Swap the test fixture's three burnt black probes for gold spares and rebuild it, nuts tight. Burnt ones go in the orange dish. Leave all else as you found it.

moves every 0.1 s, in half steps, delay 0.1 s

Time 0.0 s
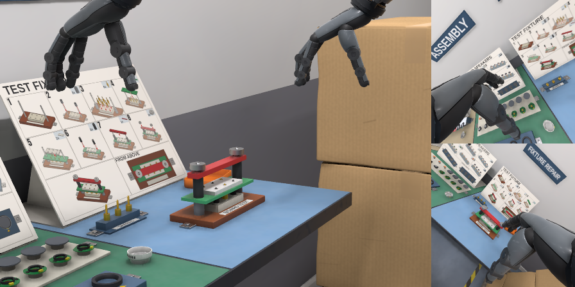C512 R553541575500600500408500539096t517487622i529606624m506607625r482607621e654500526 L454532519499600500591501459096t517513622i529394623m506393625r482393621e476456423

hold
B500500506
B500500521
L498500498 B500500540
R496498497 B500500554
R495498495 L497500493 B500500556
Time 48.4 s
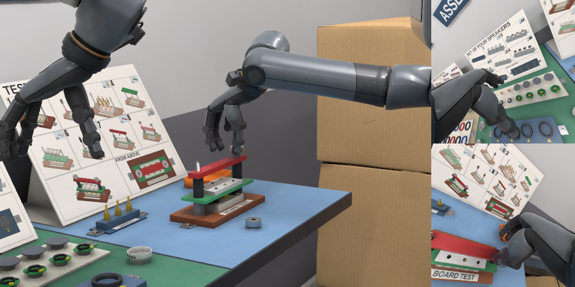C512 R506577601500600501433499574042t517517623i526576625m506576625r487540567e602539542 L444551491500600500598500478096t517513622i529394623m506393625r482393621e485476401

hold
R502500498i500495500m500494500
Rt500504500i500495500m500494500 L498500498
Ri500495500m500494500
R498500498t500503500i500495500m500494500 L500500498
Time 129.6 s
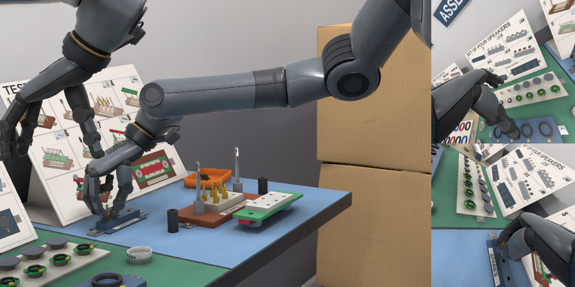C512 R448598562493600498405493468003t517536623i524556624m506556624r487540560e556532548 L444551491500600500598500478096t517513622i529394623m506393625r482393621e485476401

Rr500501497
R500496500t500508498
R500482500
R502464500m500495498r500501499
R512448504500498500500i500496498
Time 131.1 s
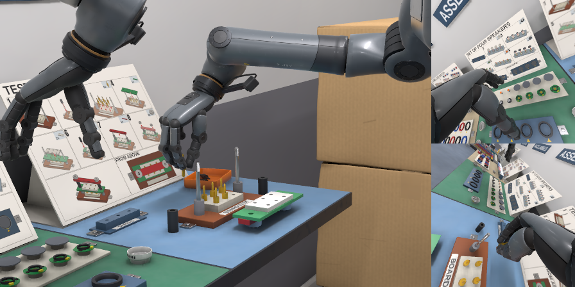C512 R488580582495600498419495441002t516537623i524555624m506557625r486543556e588526563 L444551491500600500598500478096t517513622i529394623m506393625r482393621e485476401

R592516545501480496500
R580528541498482498500
R564538533500486498500
R536540518500492498500
R513538506
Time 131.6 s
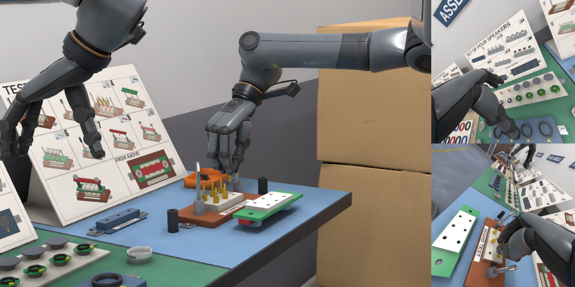C512 R507588591497600498429497430002t516537623i524555624m506557625r486543556e595524564 L444551491500600500598500478096t517513622i529394623m506393625r482393621e485476401

R502522500
hold
hold
hold
R500502500t501511497i500495499m500493497
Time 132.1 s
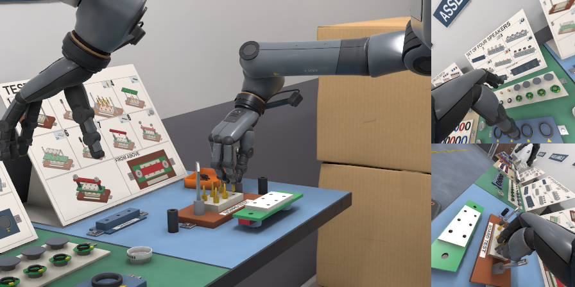C512 R507590591498600498429497430002t516537623i524555624m506557625r486543556e594525563 L444551491500600500598500478096t517513622i529394623m506393625r482393621e485476401

R500506502
R500508502
R500506500t501511496
R500504500
R500504500
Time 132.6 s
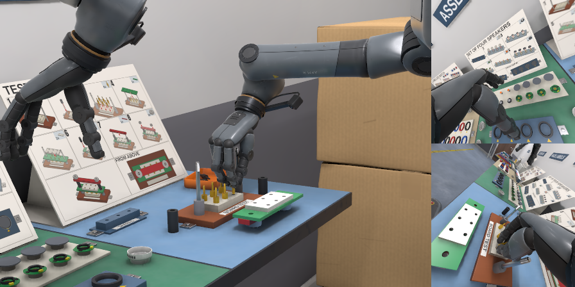C512 R507592592498600498429497430002t516537623i524555624m506556625r486543556e593525563 L444551491500600500598500478096t517513622i529394623m506393625r482393621e485476401

R500506498
R500510498
R500500500
hold
hold
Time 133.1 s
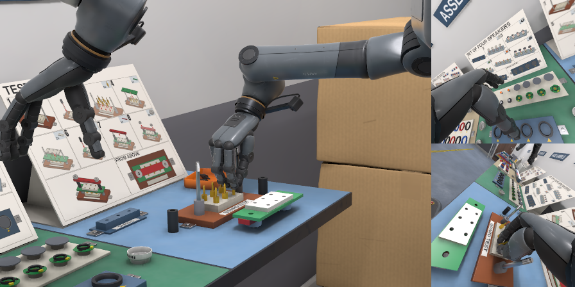C512 R507592591498600498429497430002t517538623i524555624m506557625r486543556e593525563 L444551491500600500598500478096t517513622i529394623m506393625r482393621e485476401

hold
hold
hold
hold
R500498500
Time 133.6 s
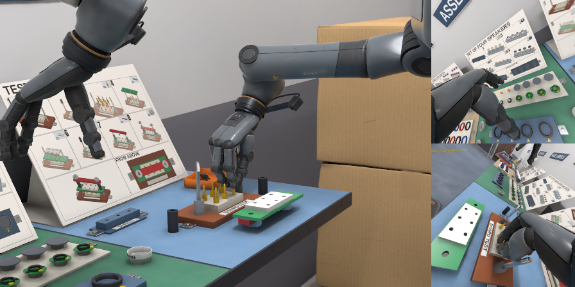C512 R507592591498600498429497430002t517538623i524555624m506557625r486543556e593525563 L444551491500600500598500478096t517513622i529394623m506393625r482393621e485476401

R500496500
R500494498
R498494498
R498500498
hold
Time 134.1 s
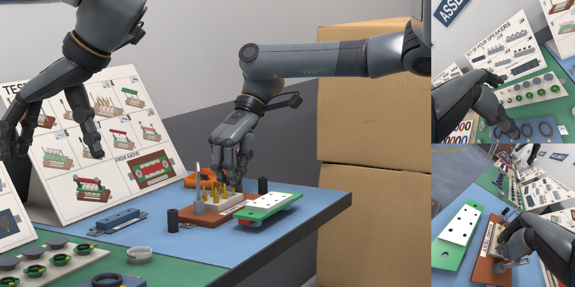C512 R507592591498600498429497430002t517538623i524555624m506557625r486543556e593525563 L444551491500600500598500478096t517513622i529394623m506393625r482393621e485476401

R500504500
R500506500
R500508500
R500510500
R500512500
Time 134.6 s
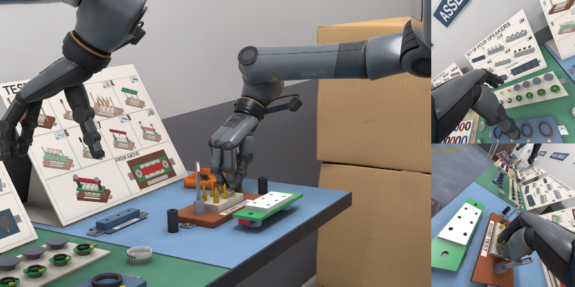C512 R507594591498600498429497430002t517538623i524555624m506557625r486543556e593526563 L444551491500600500598500478096t517513622i529394623m506393625r482393621e485476401

R500512498
R500508498
hold
hold
Rt500508497m500494497
Rt500503499i500498499m500498499
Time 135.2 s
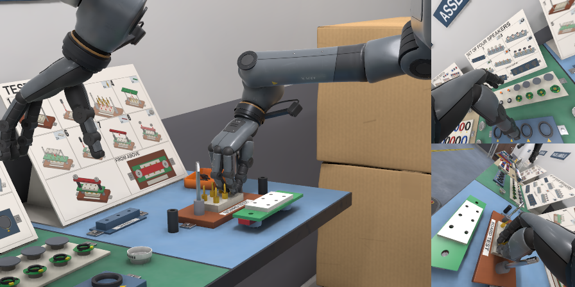C512 R507595591498600498429497430002t517537623i524555624m506557625r486543556e592526562 L444551491500600500598500478096t517513622i529394623m506393625r482393621e485476401

Rt500499500i500501500m500501500
Ri500502500
Rt500499500i500502500m500502500
Rt500498500i500503500m500502500
Rt500497500i500504500m500504500
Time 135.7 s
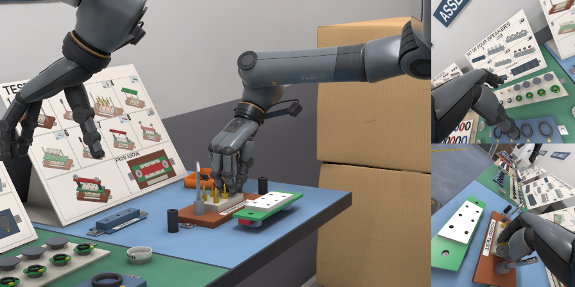C512 R507595591498600498429497430006t516535623i524557624m506559625r486543556e592526563 L444551491500600500598500478096t517513622i529394623m506393625r482393621e485476401

Rt500497500
Rt500498500i500503500r500499503
Rr500498506
Rr500498508
R500492500
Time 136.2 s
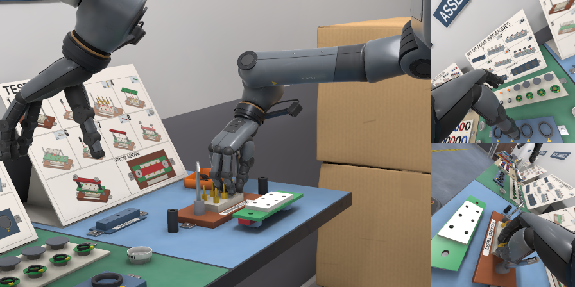C512 R507595591498600498429497430013t516532623i525561624m506562625r487541560e592526563 L444551491500600500598500478096t517513622i529394623m506393625r482393621e485476401

R500482500r500500505
R500470500r500500503
R500458500t501499500
R503452496500506500500
R507452493500514500500
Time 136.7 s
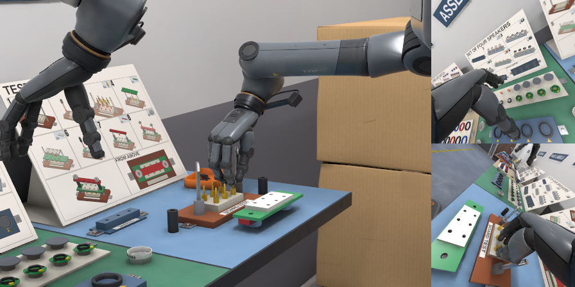C512 R507588591498600498428497430013t517532623i525562624m506562625r487540566e596524564 L444551491500600500598500478096t517513622i529394623m506393625r482393621e485476401

R512462488500522500500
R515470484500530500500t500497500i500503500m500503499
R515480482498534500500t500492500i501509500m500508499
R515486480498536500500t500486500i501514500m500514500
R515490480500536498500t500483500i502517500m500517500
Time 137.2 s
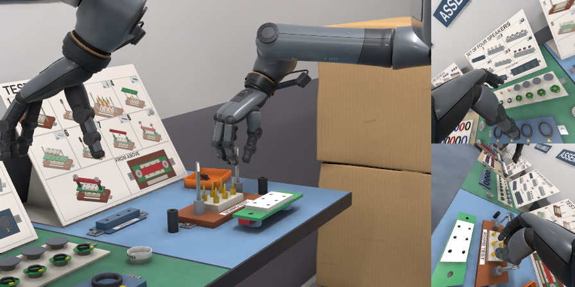C512 R511579587498600498413497451023t517527623i525567624m506567624r487540566e609524559 L444551491500600500598500478096t517513622i529394623m506393625r482393621e485476401

R515494480500536498500t500481500i502518500m500518500
R517496481500538500500t500485500i501514500m500514500
R517498481500538500500
R515500480500536500500
R515502480500536498500
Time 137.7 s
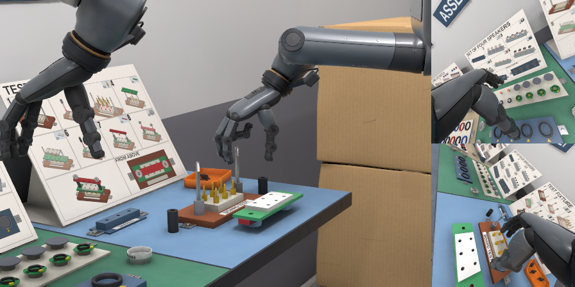C512 R515578582498600499401498485066t517505623i527588624m506588624r487540566e620527549 L444551491500600500598500478096t517513622i529394623m506393625r482393621e485476401

R517502481500536498500
R517504481500536500500
R515504480500536500500
R515506480500536498500
R515510480500536498500
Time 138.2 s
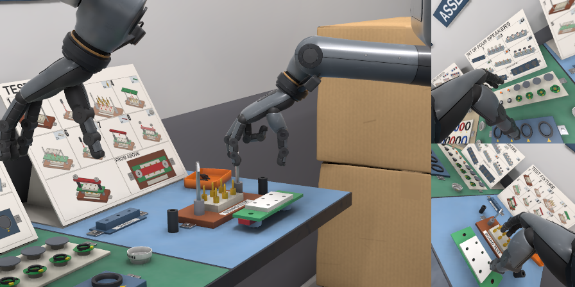C512 R520578577499600499402499520068t517504623i527588624m506589625r487540566e625532535 L444551491500600500598500478096t517513622i529394623m506393625r482393621e485476401

R515512480500536498500
R515518482500534498500
R513522484500530498500
R508526489500520500500
R505526495502510500500
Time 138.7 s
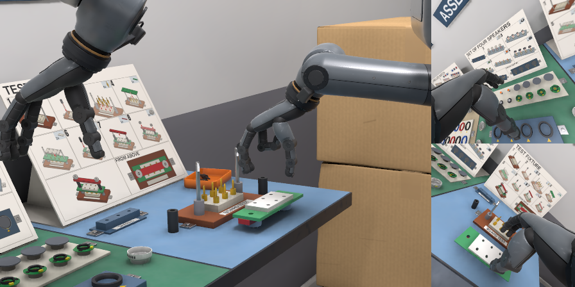C512 R523583572500600499413500549068t517504623i527588624m506589625r487540566e624538520 L444551491500600500598500478096t517513622i529394623m506393625r482393621e485476401

R502518498
R500508500500502500500
hold
hold
R500510498
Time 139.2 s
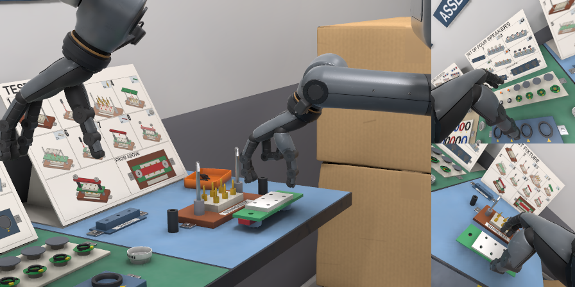C512 R524586572500600500415500552068t517504623i527588624m506589625r487540566e623538518 L444551491500600500598500478096t517513622i529394623m506393625r482393621e485476401

R498524498500500498500
R498540498
R498550498t500505500i500496500m500497500
R498544498t500507500i499494500m500495500
R500530498m500495500e498500502
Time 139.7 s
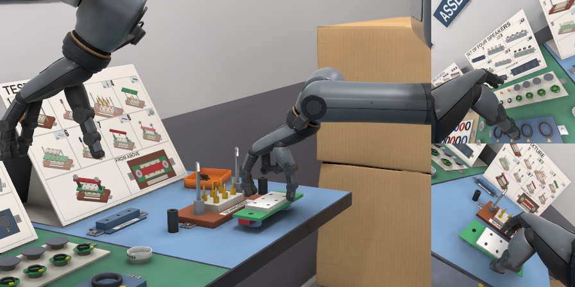C512 R523595571501600500415501552064t517506623i527587624m506588625r487540566e621540516 L444551491500600500598500478096t517513622i529394623m506393625r482393621e485476401

R500514498t500506500i499495500m500495500e503498507
R502504500t500505500i499495500m500495500
Ri500499500m500495500
Rt500501500i500499500m500499500
Rt500508500i500496500m500497499r500500499
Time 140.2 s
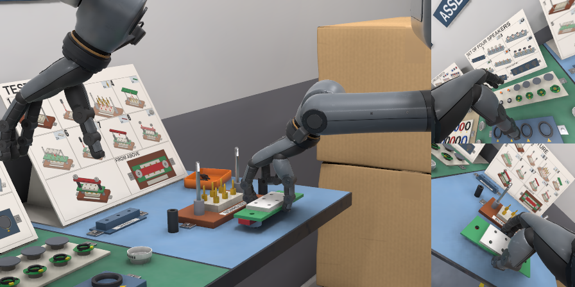C512 R523598571500600500415500552053t517512623i527582625m506582625r487540566e622539517 L444551491500600500598500478096t517513622i529394623m506393625r482393621e485476401

Rt501514499i499493500m500495499r500500497
R500500500t501516498i499492499m500493498
Rt501517498i499491499m500492499r500500497
Rr500500497
Rm500492499
R500498500r500500497
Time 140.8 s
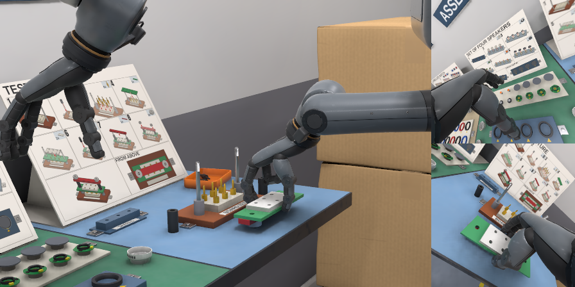C512 R523598571500600500415500552051t517513624i527581624m506581625r487540562e622539517 L444551491500600500598500478096t517513622i529394623m506393625r482393621e485476401

R500484500
R500466502r500500497
R495438503
R489416504
R476408512r500501498
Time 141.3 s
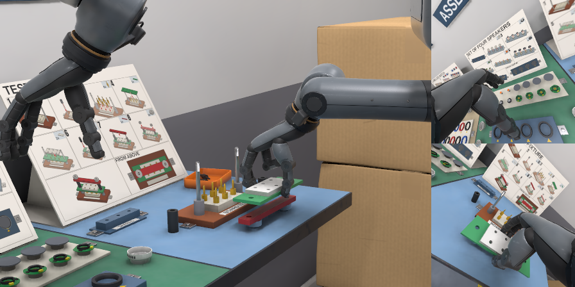C512 R522586572500600500415500552051t517513624i527581624m506581625r487540558e623539520 L444551491500600500598500478096t517513622i529394623m506393625r482393621e485476401

R462414524
R439440537
R424468546r500502499
R423486548
R432496542
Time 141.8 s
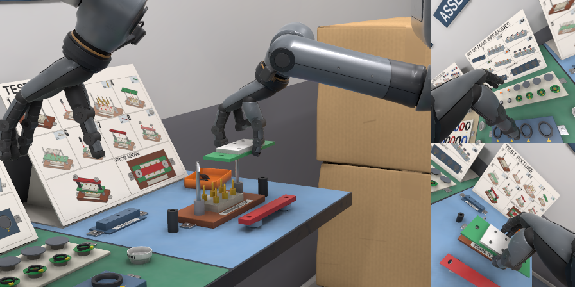C512 R506572582501600500415501552051t517513624i527581624m506581625r486543556e607541535 L444552491500600500598500478096t517513622i529394623m506393625r482393621e485476401

R455502527
R478504513
R491504505
hold
hold
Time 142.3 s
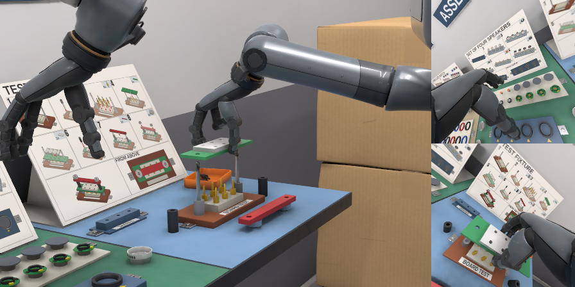C512 R499573586501600500415501552051t517513624i527581624m506581625r486543556e600542539 L444551491500600500598500478096t517513622i529394623m506393625r482393621e485476401

R502498498500500502500
hold
R500500500
R500504498500502498500
R501506496
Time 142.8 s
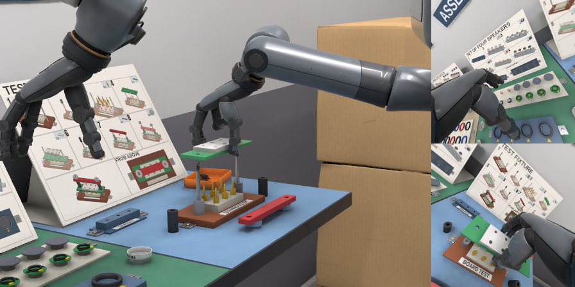C512 R499574586501600500415500552051t517513624i527581624m506581625r486543556e600542538 L444551491500600500598500478096t517513622i529394623m506393625r482393621e485476401

R498506498500502498500
R500506498
R500504498
R500504500
R500506500
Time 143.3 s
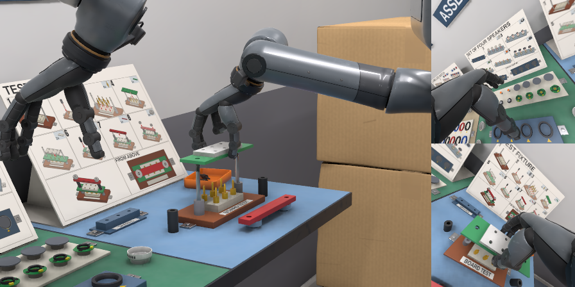C512 R499576586501600500415501553051t517513624i527581624m506581625r486543556e599542538 L444551491500600500598500478096t517513622i529394623m506393625r482393621e485476401

R500510500
R502508500
hold
R500498498
R500498498
hold
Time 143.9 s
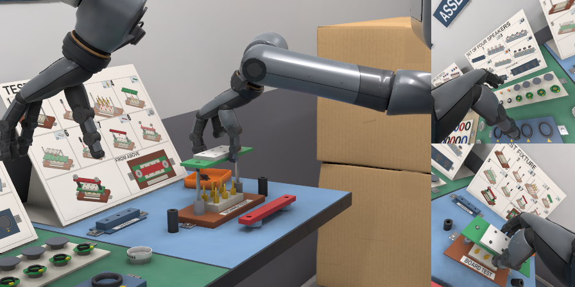C512 R499577586501600500415501553051t517513624i527581624m506581625r486543556e600542537 L444551491500600500598500478096t517513622i529394623m506393625r482393621e485476401

R500510500
R500528500
R500546498
R500558498498498500500
R500556500
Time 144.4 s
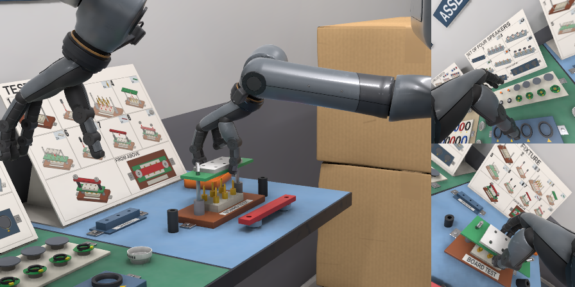C512 R499587585502600499415502553051t517513624i527581624m506581625r486543556e599543535 L444551491500600500598500478096t517513622i529394623m506393625r482393621e485476401

R500548500
R500532498
R500512498
hold
hold
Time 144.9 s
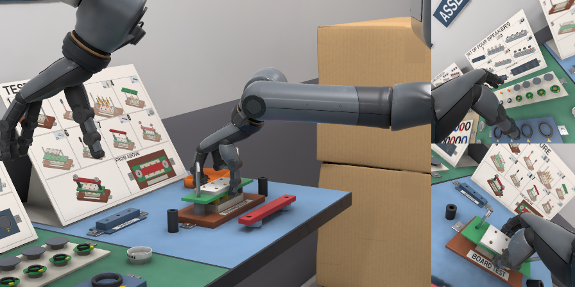C512 R499594585501600499415502552051t517513624i527581624m506581625r486543556e599544534 L444551491500600500598500478096t517513622i529394623m506393625r482393621e485476401

R500500500500500498500t502512499i500494500m500494499
Rt500503500i500498500m500498500
Rt500499500i500501500m500501500
Rt500499500i500501500m500502500
Rt500498500i500502500m500502500
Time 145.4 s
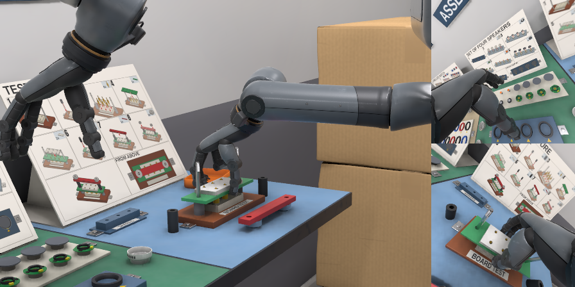C512 R499594585502600499415502552054t517512624i527582625m506583625r486543556e599544534 L444551491500600500598500478096t517513622i529394623m506393625r482393621e485476401

Rt500498500i500503500m500503500
Rt500497500i500503500
Ri500502500r500499502
R500498498r500499505
R500490500r500499505
R500478500r500499505
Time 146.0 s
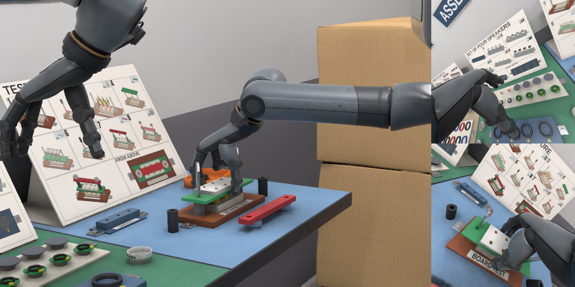C512 R499593585502600499415502552060t517508624i527585625m506585625r487542560e599544534 L444551491500600500598500478096t517513622i529394623m506393625r482393621e485476401

R500464500r500499505
R504450501r500499505
R511430510r500499504
R522420524t500503500i500497500m500497500
R541436547500500502500t500509500i499491500m500491500
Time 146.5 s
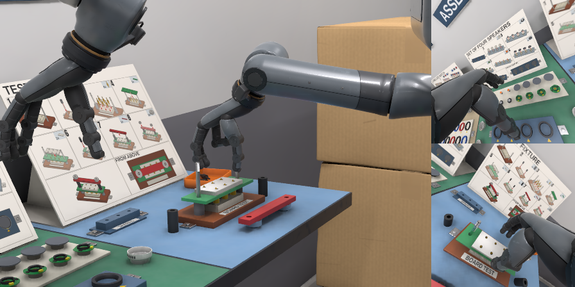C512 R501577588502600499415502552060t517509624i527585625m506585625r487540566e601542538 L444551491500600500598500478096t517513622i529394623m506393625r482393621e485476401

R556458564t500512500i499488500m500488500
R565478573t500511500i499488500m500488500
R565494573502500500500t500501500i500499500m500499500
R556514564t501506499i500497500m500497499r500500499
R545534550t500502500i500498500m500498500r500500501
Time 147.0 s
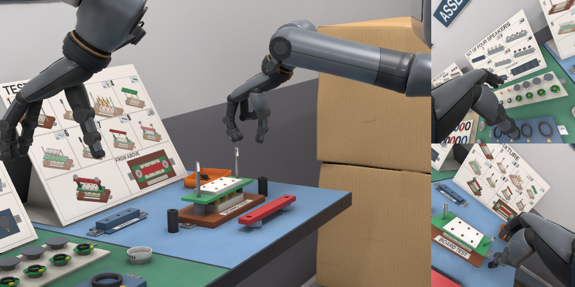C512 R517573606501600500415501552038t517519624i526574625m506574625r487540567e610536543 L444551491500600500598500478096t517513622i529394623m506393625r482393621e485476401

R529558533500500502500t500504500r500500501
R517572519t500503500i500497500m500498500r500500499
R507562507t501510498i500494499m500494498r500500497
R502540502t500501500i500501500m500499500r500500499
R500518500t500498500i500501500m500501500r500500501
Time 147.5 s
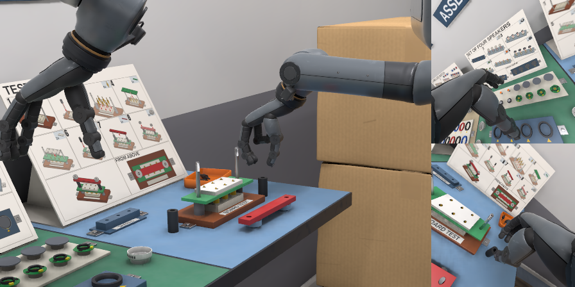C512 R522588612500600500415501552023t517528623i525567624m506568624r487540565e610537542 L444551491500600500598500478096t517513622i529394623m506393625r482393621e485476401

R500504498m500503501
Ri500501500
hold
R500502500
R502512500
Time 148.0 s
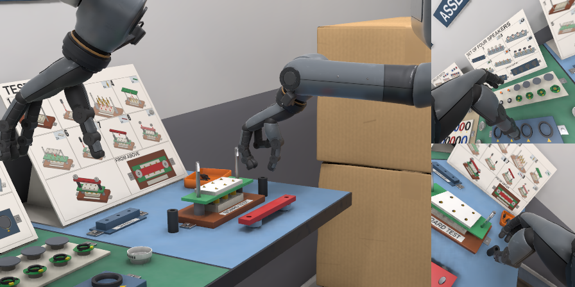C512 R522589612500600500415500552031t517523623i526570624m506571624r487540567e610537542 L444551491500600500598500478096t517513622i529394623m506393625r482393621e485476401

R504524501
R502540500
R500548500t500503500i500497500m500497500
R500542500502498500500t500504500i500496500m500495500
R500528500t500504500i500496500
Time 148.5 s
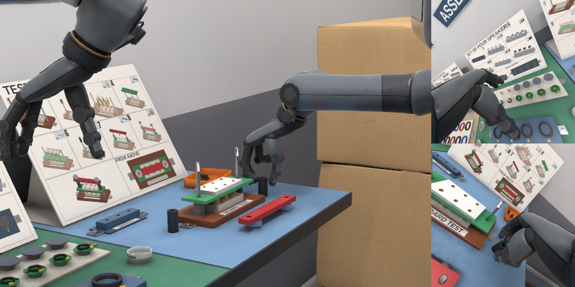C512 R522599612500600500414500552027t517525623i525568625m506568625r487540567e608539541 L444551491500600500598500478096t517513622i529394623m506393625r482393621e485476401

R502514498t500504500i500496500m500495500
Rt500503500i500496500m500495500
Rt500503500i500496500m500495500
Rt500503500i500495500m500495500
Rt500503500i500495500m500495500
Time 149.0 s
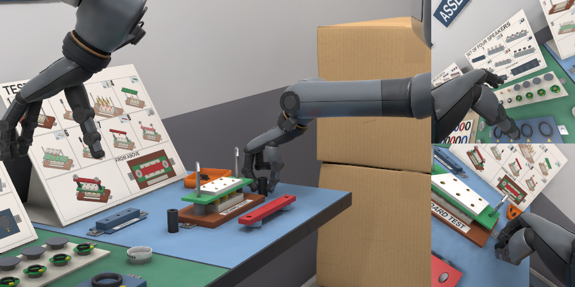C512 R522601612500600501414500552016t517530623i525562625m506561625r487540567e608539540 L444551491500600500598500478096t517513622i529394623m506393625r482393621e485476401

Rt500501500i500495500m500497500
Rt500499500i500495500m500500499
R500500500t500504499i500499499m500498499
Rt501510498i500498499m500496498r500500497
Rt501511497
